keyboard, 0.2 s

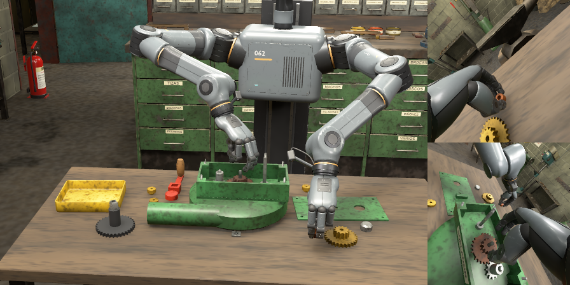R 76 618 1371, 0 100 1, 62 1 -78, 50, tips 17 13 124, 27 80 124, 6 80 125, -13 40 67. L 253 711 1166, 0 100 0, 17 0 99, 12, tips 16 -32 123, 25 -60 125, 6 -60 124, -14 -43 56. Base. Camera 763, 0 38 93, 100 0 0

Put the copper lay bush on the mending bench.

L> d4 f19 s4 x12
